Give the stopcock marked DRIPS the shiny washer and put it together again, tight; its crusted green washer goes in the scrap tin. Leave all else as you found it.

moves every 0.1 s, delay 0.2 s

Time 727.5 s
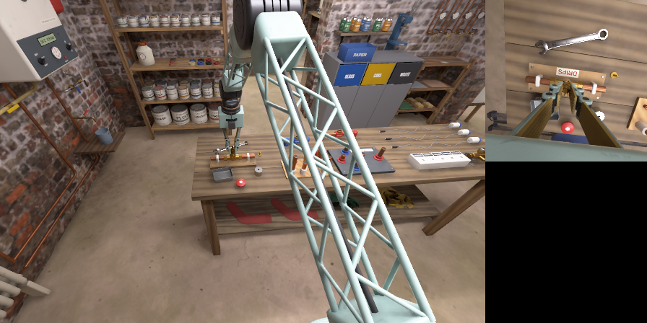C542 R483679470500600500600500509018e508518383

hold
hold
R500502500500501500500
R500501499500514500500
R500500499500530500500
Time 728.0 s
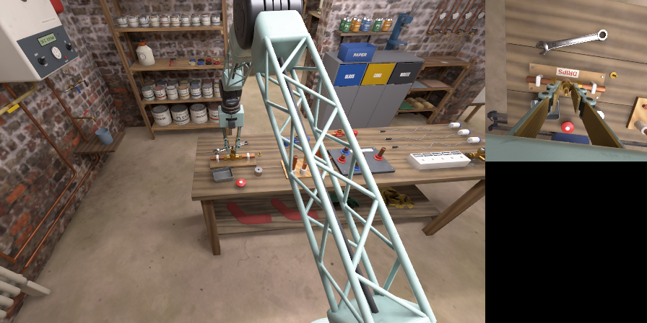C542 R483678470500600500600500509030e508518383

R500500500500539500500
R500500500500540500500
R500501500500540500500
R500500500500540500500
R500500500500540500500
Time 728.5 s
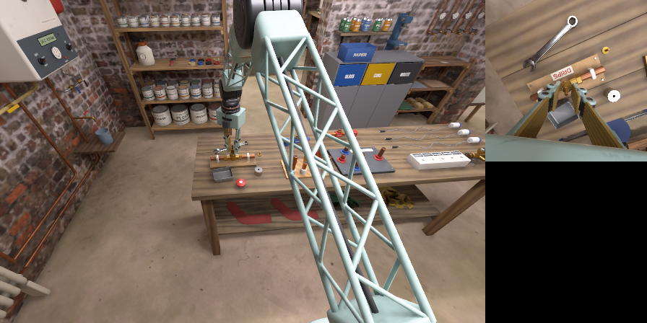C542 R483679470500600500582500443030e508518383

R500500500500540500500
R500500500500540500500
R500500500500540500500
R500500500500540500500
R500501500500540500500
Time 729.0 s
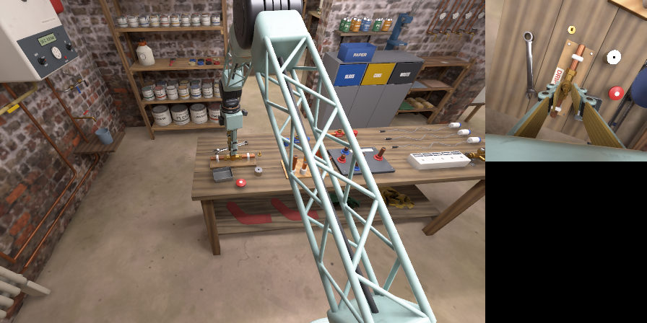C542 R483679470500600500518500402030e508518383

R500501500500540500500
R500500500500540500500
R500500500500540500500
R500500500500540500500
R500500500500540500500
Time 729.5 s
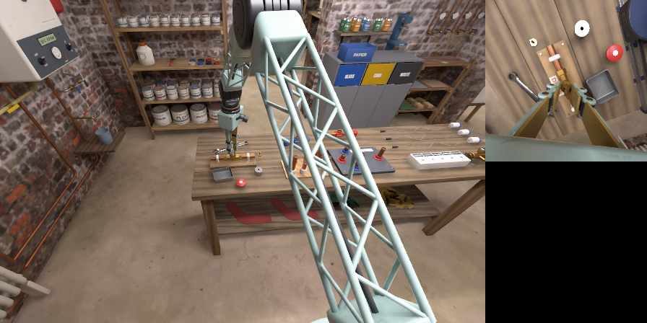C542 R483679470500600500450500413030e508518383

R500500500500540500500
R500500500500540501500
R500501500500540501500
R501500500500540500500
R500500500499540500500
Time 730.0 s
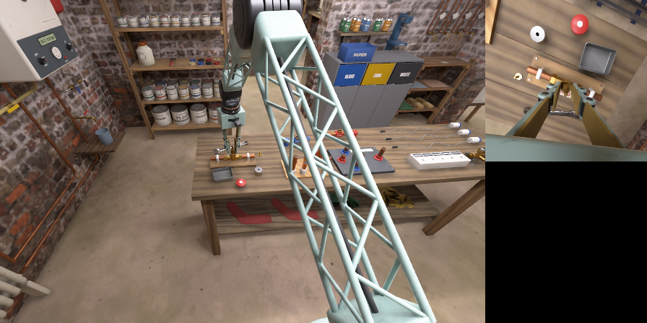C542 R483679470500600500402500481030e508518383

R500500500500540500500
R500500500500539500500
R500500500500539500500
R500500500500540500500
R500501500500540500500
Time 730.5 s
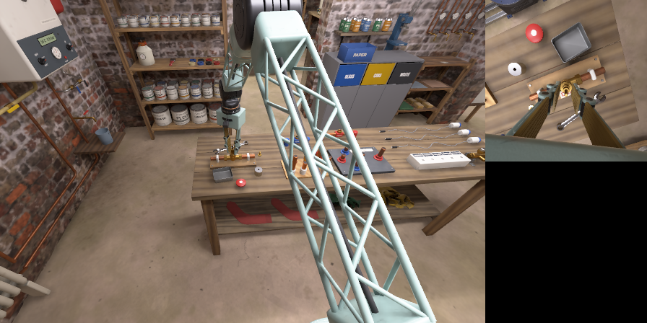C542 R483679470500600500413500548030e508518383

R500500500500540500500
R500500500500540500500
R500500500500540500500
R500500500500540500500
R500501500500540500500
